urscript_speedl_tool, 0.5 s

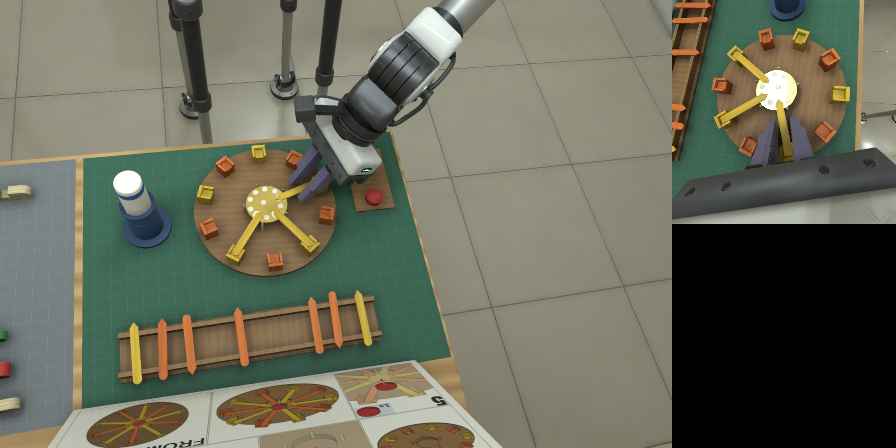R 34 664 376, -46 85 -25, -48 -1 88, 19. Camera 694, 11 90 43, 99 -12 0

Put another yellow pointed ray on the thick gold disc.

speedl(in_tool([0.037, -0.080, -0.049, 0.30, 0.06, -0.41]), a=5)
rq_move(211)
